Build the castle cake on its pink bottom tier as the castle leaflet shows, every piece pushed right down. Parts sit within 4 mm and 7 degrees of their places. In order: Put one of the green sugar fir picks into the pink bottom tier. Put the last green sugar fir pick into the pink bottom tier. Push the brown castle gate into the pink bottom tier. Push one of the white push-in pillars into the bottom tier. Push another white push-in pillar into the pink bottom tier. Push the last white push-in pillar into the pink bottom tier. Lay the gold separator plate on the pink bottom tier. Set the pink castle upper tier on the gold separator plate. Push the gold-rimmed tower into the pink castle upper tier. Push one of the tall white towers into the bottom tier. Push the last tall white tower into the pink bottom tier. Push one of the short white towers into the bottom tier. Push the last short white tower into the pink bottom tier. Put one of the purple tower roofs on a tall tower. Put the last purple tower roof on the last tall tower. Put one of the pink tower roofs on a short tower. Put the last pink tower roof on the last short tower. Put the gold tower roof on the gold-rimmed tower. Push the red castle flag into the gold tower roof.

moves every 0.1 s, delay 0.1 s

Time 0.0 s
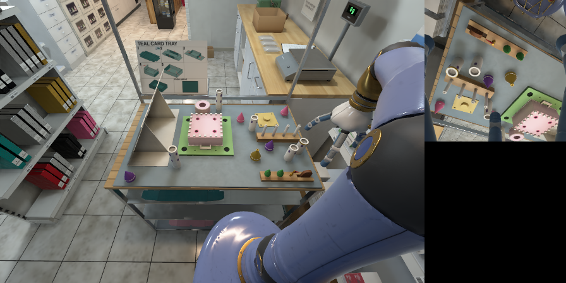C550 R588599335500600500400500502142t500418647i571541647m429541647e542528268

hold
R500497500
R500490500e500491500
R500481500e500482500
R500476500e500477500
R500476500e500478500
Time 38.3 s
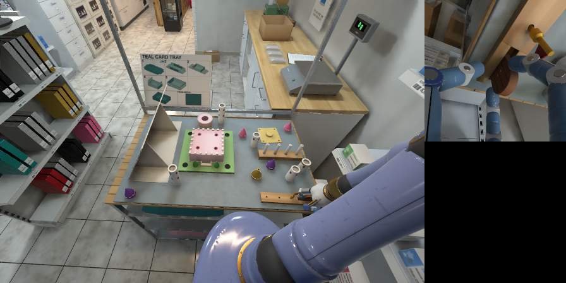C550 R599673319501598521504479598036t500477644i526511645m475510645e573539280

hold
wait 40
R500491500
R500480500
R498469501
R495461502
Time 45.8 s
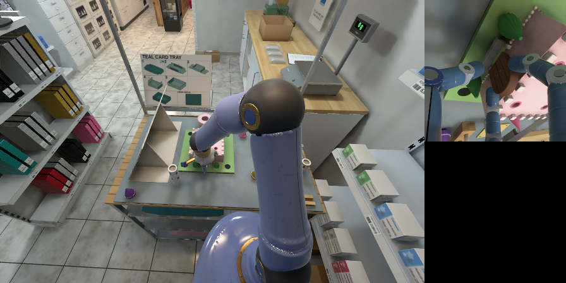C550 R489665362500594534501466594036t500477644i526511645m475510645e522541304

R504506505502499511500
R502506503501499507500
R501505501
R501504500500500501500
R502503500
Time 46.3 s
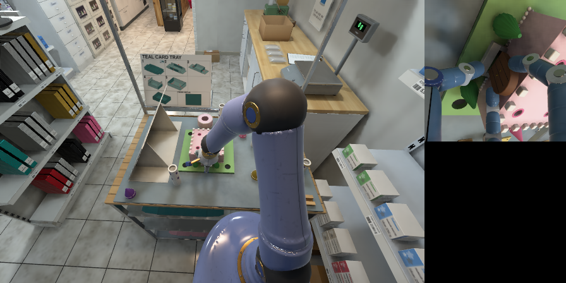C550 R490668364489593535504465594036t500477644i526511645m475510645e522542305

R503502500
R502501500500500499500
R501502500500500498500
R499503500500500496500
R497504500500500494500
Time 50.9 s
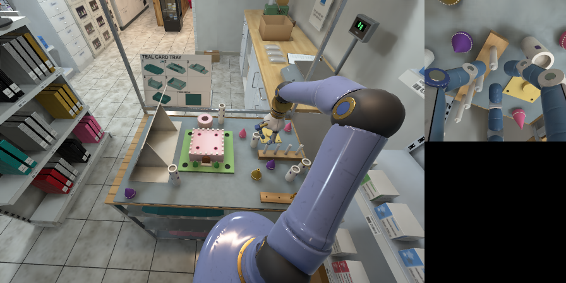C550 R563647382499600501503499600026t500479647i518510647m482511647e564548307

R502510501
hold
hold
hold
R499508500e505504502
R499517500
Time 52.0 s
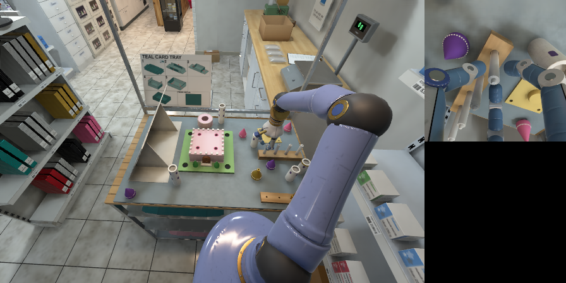C550 R564659382500600500504500600026t500479647i518510647m482511647e567553312

Rt500503500i497499500m503498500
Rt500505500i495498500m504497500
Rt500505500i495497500m505497500
Rt500505500i495497500m505497500
Rt500505500i495497500m505497500
Rt500505500i495497500m505497500
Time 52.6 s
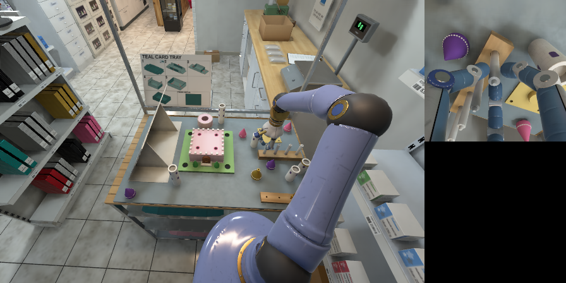C550 R564659382500600500504500600014t500485647i513507647m487508647e567553312

Rt500503500i495497500m503498500
Rt500506497i492495495m508495495
Rt500512493i484491489m516490489
Rt500518489i479488483m523487483
Rt500517490i479488485m521488485
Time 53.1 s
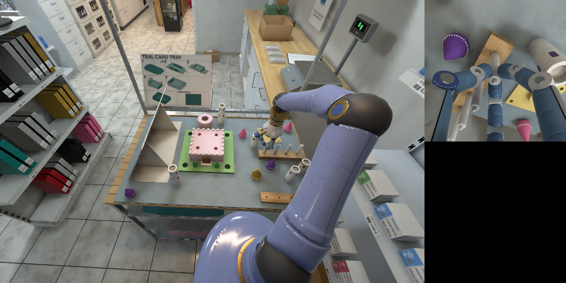C550 R564659382500600500504500600009t500487647i510506647m489506647e567553312

Ri480489486
hold
hold
R500492500
R500484500
R500477500
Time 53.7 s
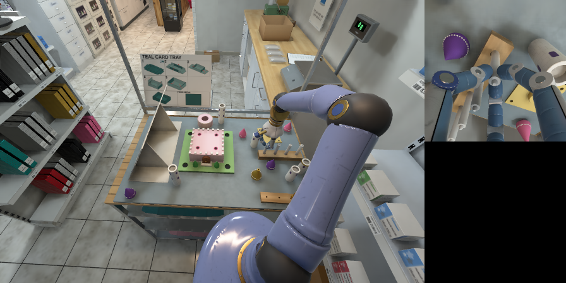C550 R564658382500600500504500600008t500488646i510506646m490506646e567553312

R499473500
R492467502
R484463505500501500500
R470470508499503500500
R458481511499504500500
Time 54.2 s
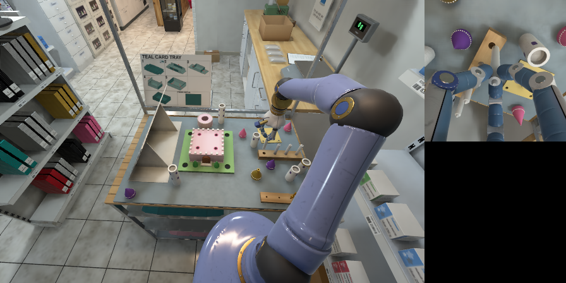C550 R560642383500600501504499600008t500488646i510506646m490506646e563547308

R450489513500504500500
R448494513500504500500
R449496512500505500500e481508516
R449496513500505500500e481509516
R448495513500505500500
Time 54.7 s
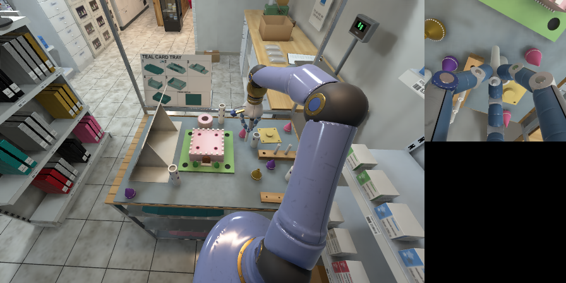C550 R536636389501600500512500599008t500488646i510506646m490506646e553548314

R448496513500505500500m520487485
R449496513500505500500
R450496513501505500500
R448496513501504500500
R449496513501504500500
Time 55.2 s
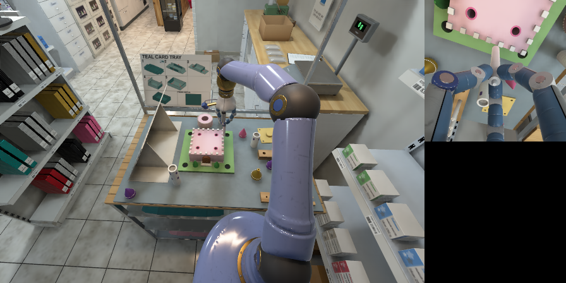C550 R505633396502600499523501597008t500488646i510506646m490506646e535557325

R449496513500504500500
R451497512500504500500
R460504510501503500500
R472511507501502500500
R485513503
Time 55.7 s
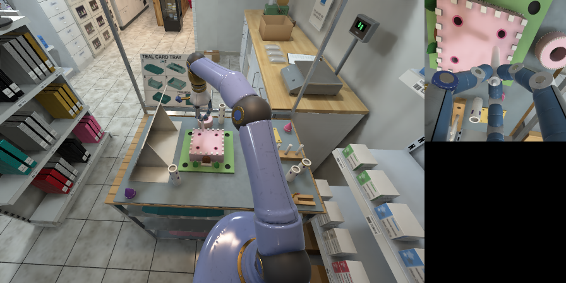C550 R483633402502600498529501596008t500488646i510506646m490506646e520568331

R494512502
R500506501
R501502500
hold
hold
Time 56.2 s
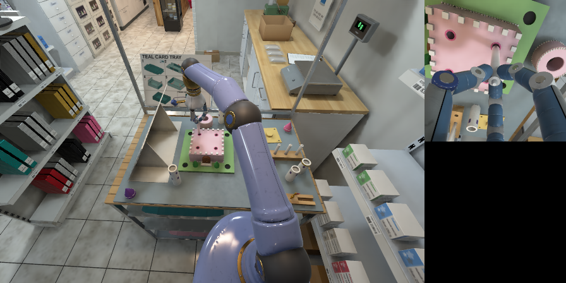C550 R479637403502600499529501596008t500488646i510506646m490506646e517572332

R502503501500500501500
R503506501500500502500
R503507501
R501506500m520486486
R500506500
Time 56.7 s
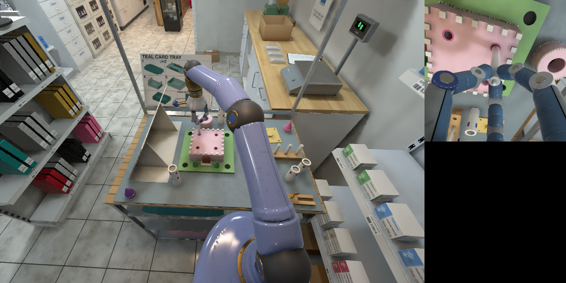C550 R479640403500600499529501596008t500488646i510506646m490506646e519572333

R500507500
R501513500
R500520500e505506504
R500524500
R500524500
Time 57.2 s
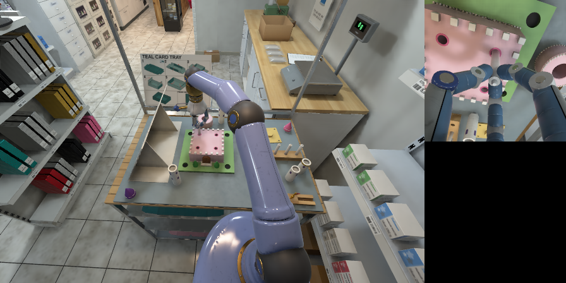C550 R479648403500600499529501596008t500488646i510506646m489506646e520574334

R500522499
R500518499
R500513500
R500509500
R500505500
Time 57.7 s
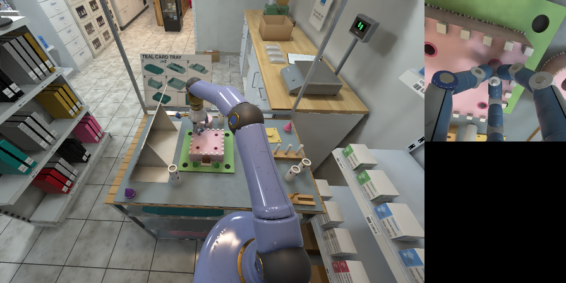C550 R479657403500600499529501596008t500488646i509506646m489506646e520577335

hold
hold
R500502500
R500501500499500500500t500512493i485492491m515489490
Rt500504498i495497497m505496497
Rt500499500i501500500m500501500
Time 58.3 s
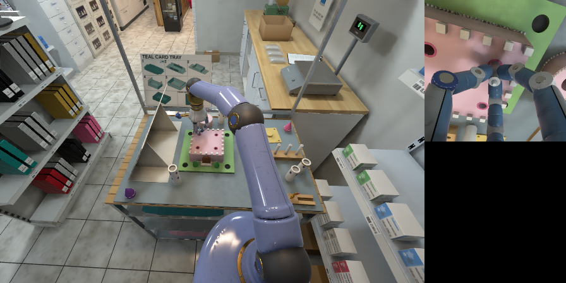C550 R479657403500600499529501596008t500488646i509505646m489506646e520577336

Rt500499500i501501500m499501500
Rt500499500i501501500m499501500
Rt500498500i501501500m498501500
Rt500495500i505503500m495502500
Rt500494500i506503500m495503500
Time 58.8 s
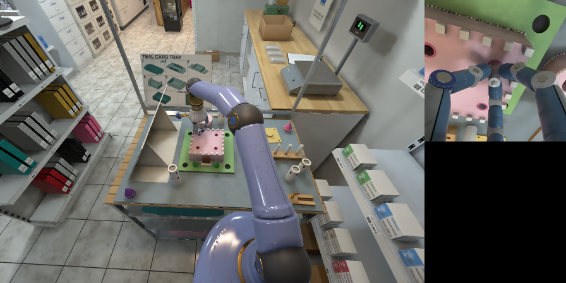C550 R479657403500600498529502596013t500485646i512507646m487508647e520577336

Rt500496500i505503500m496502500
Rt500499500
hold
hold
R500490500
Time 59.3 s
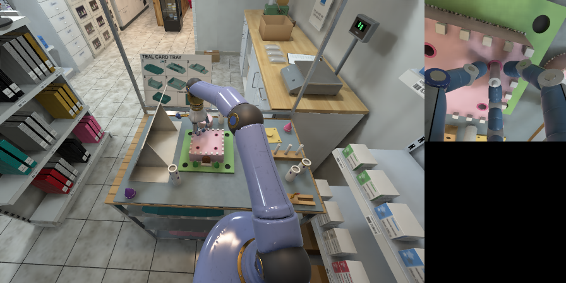C550 R479657403500600498529502596024t500480646i517510646m482510647e520577336

R502481499500501500500t500498500i501501500m499501500
R514476496500505500500
R529476493500509500500
R543483490500514500500
R551492488500517500500
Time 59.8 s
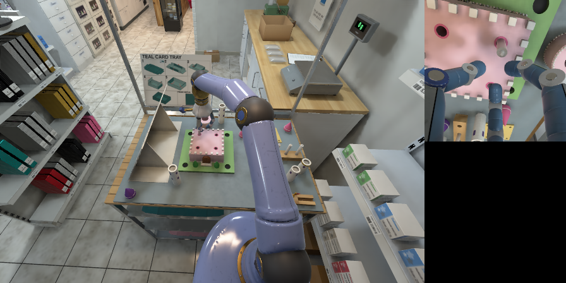C550 R487647401500600499538501592027t500478646i518511646m482511647e524570333

R554497488500519500500
R555497488500521499500
R554498488499522499500e527482484
R554498488499522500500
R555498487500523500500
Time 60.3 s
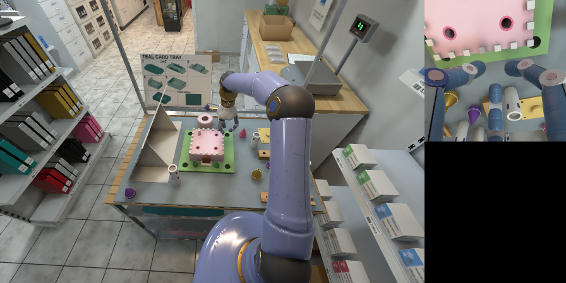C550 R519646394500600499572501569027t500478646i518511646m482511647e542555322

R555497487500524499500
R554497487500523499500
R554498488500523500500
R554498488500522500500
R554498488500522499500
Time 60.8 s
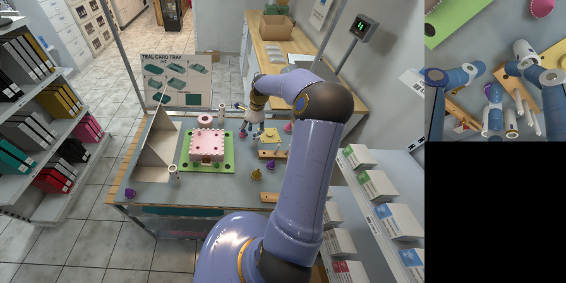C550 R548645388500600500594500533027t500478646i518511646m482511647e551548314

R554498487499521499500
R553499487500519500500e519499491
R550502488500516500500
R544506490500513499500
R528512494500509499500
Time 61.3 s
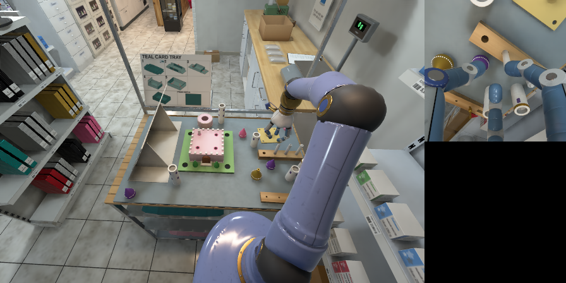C550 R572645383500600500600500503027t500478646i518511646m482511647e558547310

R513516497500505500500
R504511499
hold
hold
R499500500
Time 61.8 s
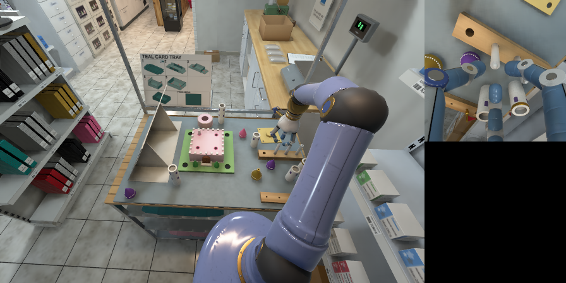C550 R578650381500600500600500497027t500478646i518511646m481511647e562549311

R499502500
R500509500
R500517500
R500521501
R500519500
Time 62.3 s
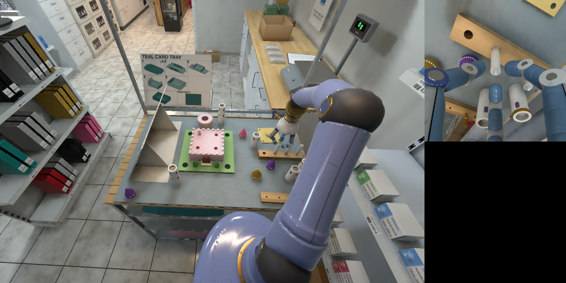C550 R578655381500600500600500497027t500478646i518511646m481511647e562550312

R500512500
hold
hold
Rt500502500i498499500m503498500
Rt500504500i496498500m504497500
Rt500504500m505497500
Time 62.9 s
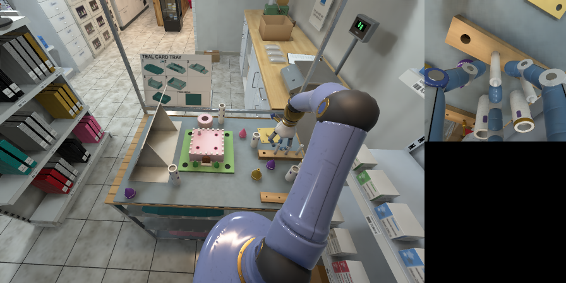C550 R578659382500600500600500497025t500479646i518511646m483510647e563553314

Rt500504500i496497500m505497500
Rt500504500i496497500m505497500
Rt500504500i496497500m505497499
Rt500504500i496498500m505497499
Ri498499500m503498500
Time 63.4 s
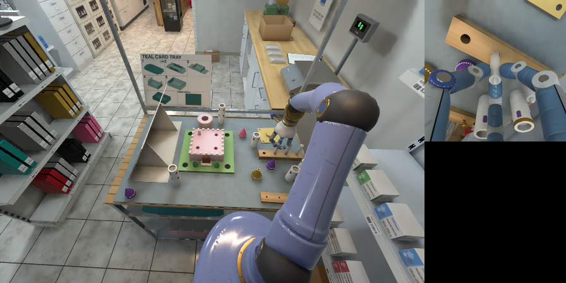C550 R578659382500600500600500497012t500485647i512507647m489506647e563553314

Rt500505497i492495495m508495495
Rt500511494i484491490m516491490
Rt500516490i479488485m521488484
Rt500516491m520489486
hold
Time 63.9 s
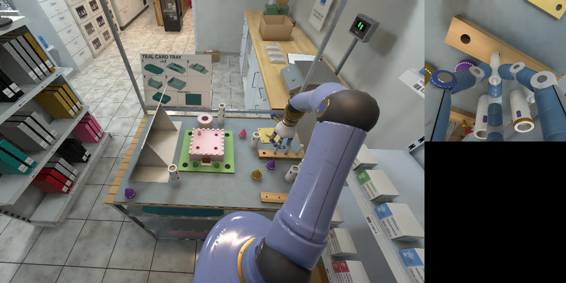C550 R578659382500600500600500497008t500487645i511506646m491505646e563553314

hold
R500492500
R500484500
R499477499
R497475500
R487473503
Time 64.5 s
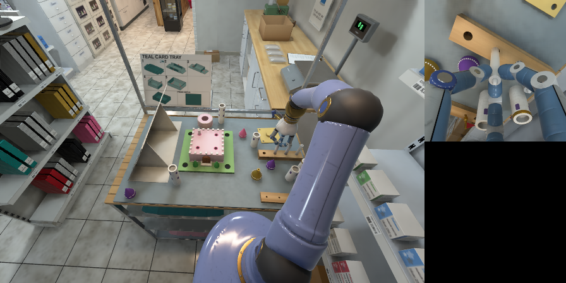C550 R578653382500600500600500497008t500487646i511506646m491505646e561550312

R475474507500501500500
R462481511500502500500
R454487513500503500500e484498504
R450491514500503500500
R450491514
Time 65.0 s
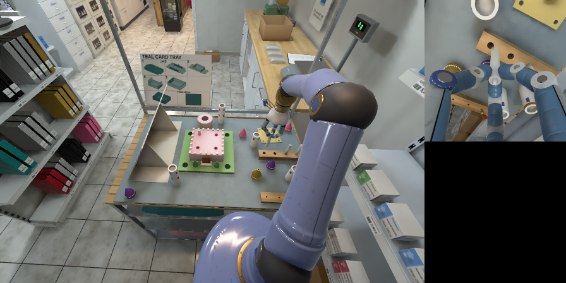C550 R563642385500600500600500494008t500487646i511506646m491505646e554547311

R450491514500502500500
R451491514501503501500
R451491513501503501500
R450491513501503500500i481488487
R450491514501503500500
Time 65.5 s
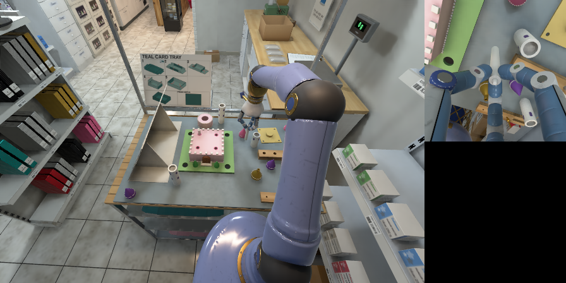C550 R536637393500600501599500490008t500487645i511506646m491505646e544548315

R450491514501503501500
R451491513
R453493513500502500500
R461500511500502500500
R471508508e489513511
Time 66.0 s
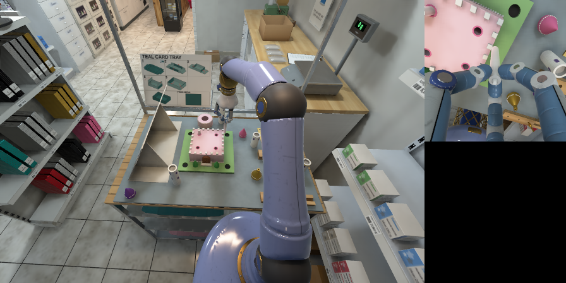C550 R510633400500600501599500485008t500487646i511506646m491505646e531554322

R484511504
R494511502
R499507500
R500502500
hold
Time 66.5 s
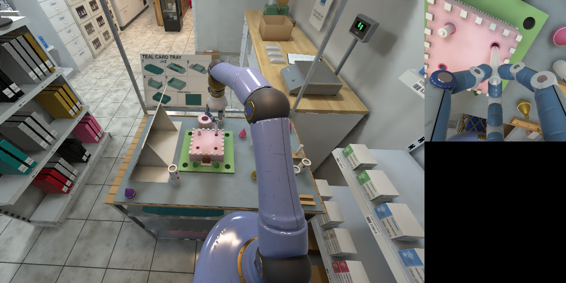C550 R502638402500600501599500484008t500487646i511506646m491505646e528558325

hold
R501504500501500501500
R501507500
R501507500500500501500
R501506500
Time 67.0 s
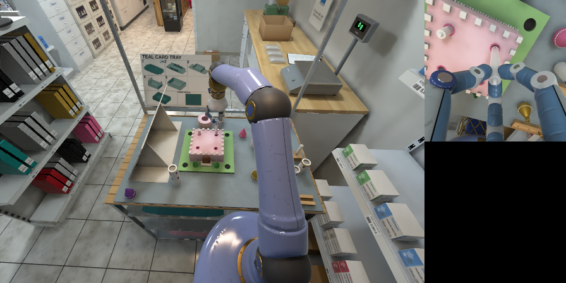C550 R502640402499600502599502484008t500487646i511506646m491505646e528559325

R500506500
R500507500
R500513500
R500520499
R500524499
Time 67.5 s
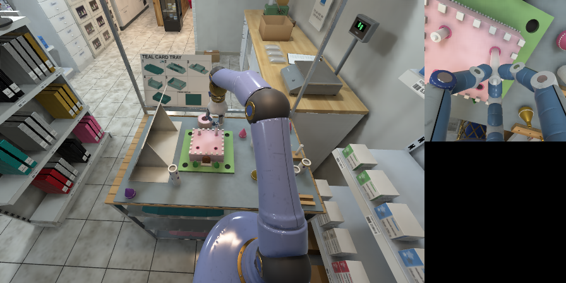C550 R502646402498600502599502484008t500487646i511506646m491505646e528560327

R500524500
R500521500
R500518500
R501514500i481487487m519490487
R501509500
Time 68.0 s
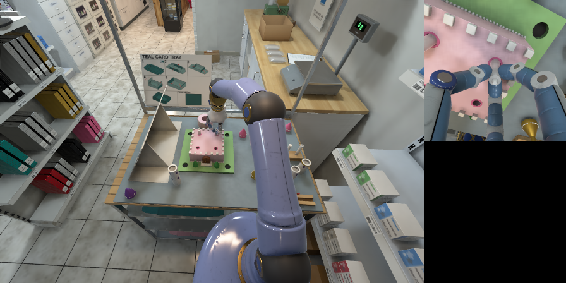C550 R502656402498600502599502484008t500487646i511506646m491505646e528563329

R500504499
hold
R500504500
hold
R500503500
R500502500
R500501500t500512494i485490490m515492491
Rt500504498i495496497m505497497
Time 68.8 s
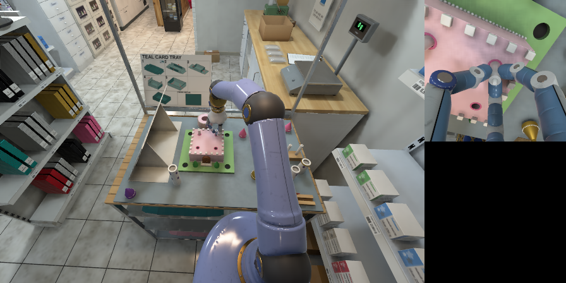C550 R502657402498600502599502484008t500487645i511506646m491505646e528564329

Rt500499500i501500500m499500500
Rt500499500i501501500m499501500
Rt500498500i501501500m499501500
Rt500498500i502501500m498501500
Rt500496500i503501500m497502500
Ri503501500
Rt500498500i503502500m496503500
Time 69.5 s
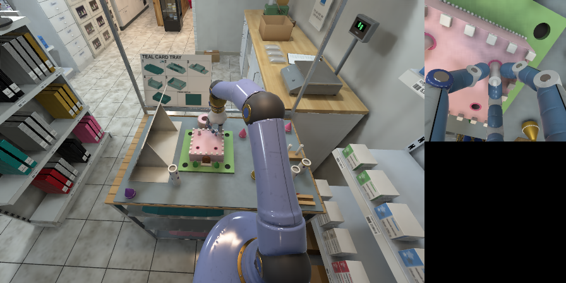C550 R502658402498600502599502484015t500483646i514508646m488507646e528564329

Rm496502500
Rt500499500
Rt500499501
hold
hold
R500490500
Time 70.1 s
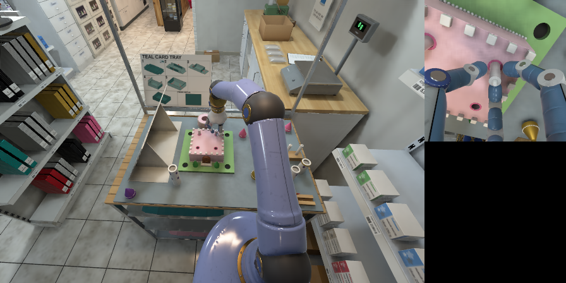C550 R502658402498600502599502484023t500480647i517509646m483509646e528564329

R503480499t500498500i502501501m498501501
R515475496
R530476493500499500500
R545484490
R552493487499498499500e528485487
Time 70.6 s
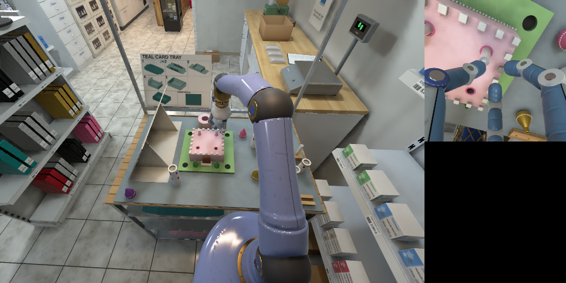C550 R508648400498600503599502484026t500478647i518510647m482510647e531558325

R555497487499497499500
R555497487
R556497486499498500500
R555498486499497500500
R555498487499497499500
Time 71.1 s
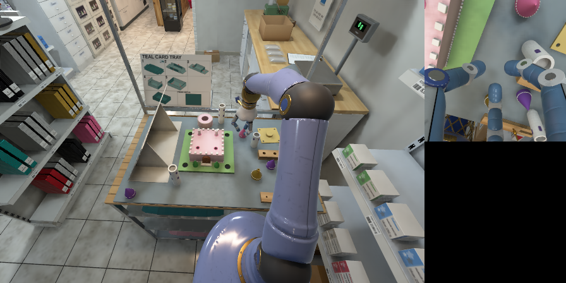C550 R537646394499600502599501488027t500478647i518510647m482510647e545551318

R555498487499497499500
R556497487499498499500
R556497486499498499500
R556497486499498499500e525501491
R554498487499498500500
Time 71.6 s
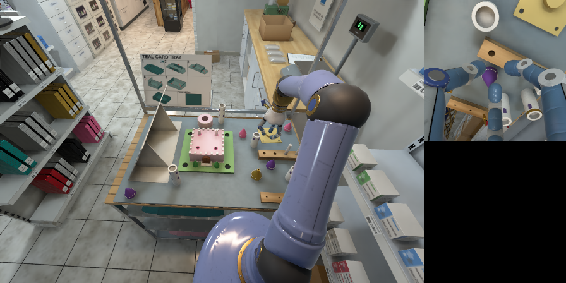C550 R567645387500600501600500493027t500478647i518510647m482510647e556549312

R552502488499498500500
R545506489500498499500
R529512493
R513516497
R503511500
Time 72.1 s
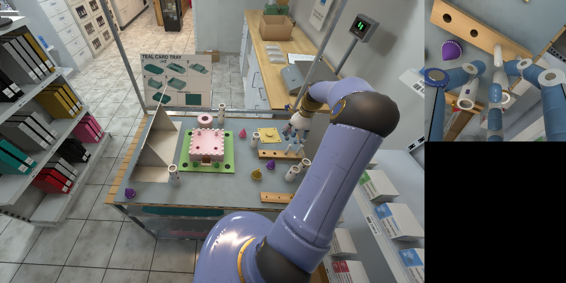C550 R591647381500600500600500497027t500478647i518510647m482510647e567551310

R501504500
R500500499500500500500
hold
hold
hold
R500509501
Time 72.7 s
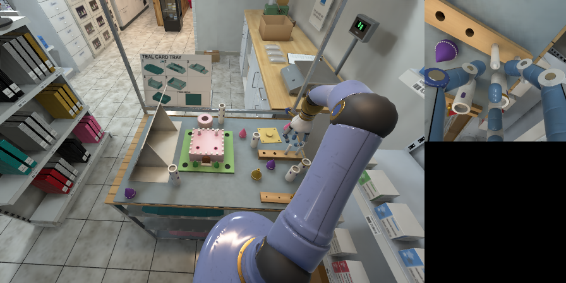C550 R592650381500600500600500497027t500478647i518510647m482510647e568552311

R500518501
R500522500
R500519500
R500512499
hold
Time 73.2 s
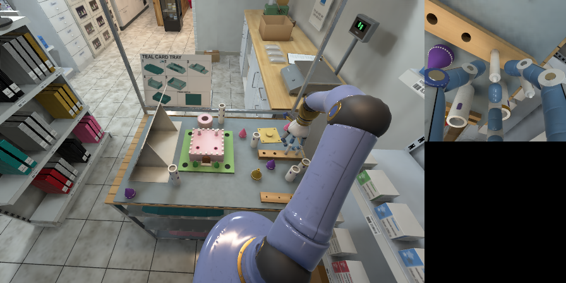C550 R592658381500600500600500497027t500478647i518510647m482510647e569555314

hold
R500499500t500503500i497498500m503498500
Rt500506500i495497500m505497500
Ri495497500
Rt500506500i495497500m505497500
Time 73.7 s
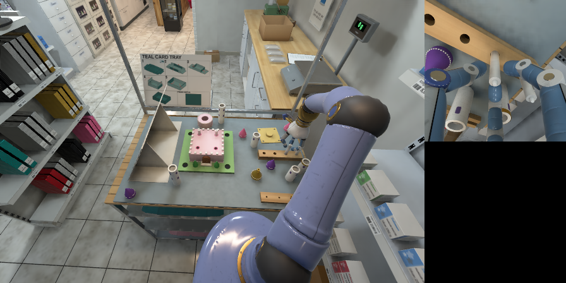C550 R592659381500600500600500497022t500481647i517509647m484509647e569555314

Rt500505500i494497500m505497500
Rt500505500m505497500
Rt500501499m502499499
Rt500507496i491495494m509495494
Rt500513493i483490489m517490489
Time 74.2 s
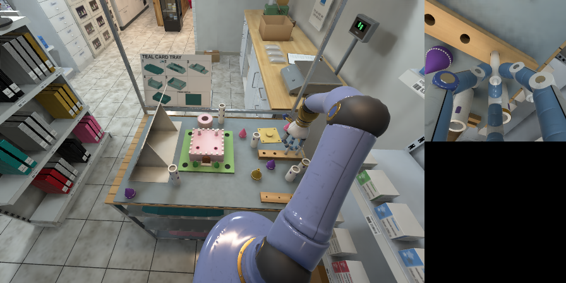C550 R592659381500600500600500497011t500486647i512507648m488507648e569555314

Rt500518490i478487483m522487484
Ri479488485m522488485
hold
Rm521488486
Rt500516491
